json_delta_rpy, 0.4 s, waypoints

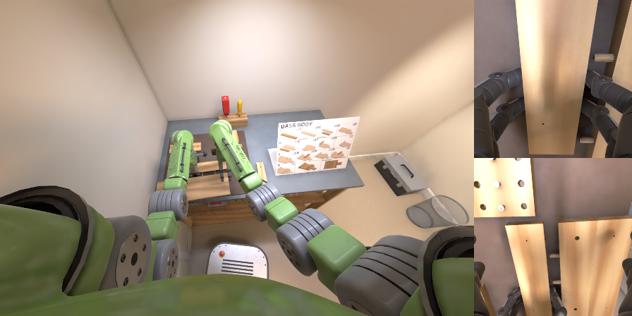R 522 112 103, 0 0 -100, -98 -21 0, 126, tips 18 -87 138, 18 87 138, -18 87 138, -18 -87 138. L 528 290 25, 0 0 -100, -97 -24 0, 58, tips 19 38 147, 18 -37 146, -18 -37 146, -18 38 146. Base. Camera 105 9 811, 55 5 -84, 10 -100 0

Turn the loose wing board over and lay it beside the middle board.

{"right": {"position": {"x": 0.1, "y": 0.1, "z": -0.1}, "thumb": {"thumb_x": 0.0, "thumb_y": 0.2, "thumb_z": -0.2}, "middle": {"middle_x": 0.0, "middle_y": 0.3, "middle_z": -0.4}, "ring": {"ring_x": 0.0, "ring_y": 0.0, "ring_z": -0.1}}, "left": {"position": {"x": 0.2, "y": 0.5, "z": -1.0}, "rotation": {"roll": 0.0, "pitch": 0.0, "yaw": 0.1}, "grip": 0.34, "thumb": {"thumb_x": 0.0, "thumb_y": -7.6, "thumb_z": -1.0}, "index": {"index_x": 0.0, "index_y": 12.7, "index_z": -2.0}, "middle": {"middle_x": 0.0, "middle_y": 12.8, "middle_z": -1.9}, "ring": {"ring_x": 0.0, "ring_y": -14.5, "ring_z": -2.1}}, "base": {"forward": 0.0, "left": -0.1, "turn_left": 0.0}}
